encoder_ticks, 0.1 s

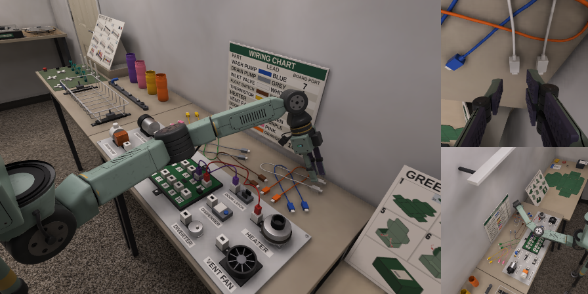R joints -13 89 66 49 88 86 -139, 922 -222 928, 12 -46 -88, 97 24 0, 30. Torso joints 619. Base. Camera 269 -472 1450, 56 60 -57, 74 -67 3
1896,3064,2802,2604,3044,3022,466,30,619,0,0,2048

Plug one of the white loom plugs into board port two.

1885,3030,2820,2635,3060,2990,451,30,619,0,0,2048
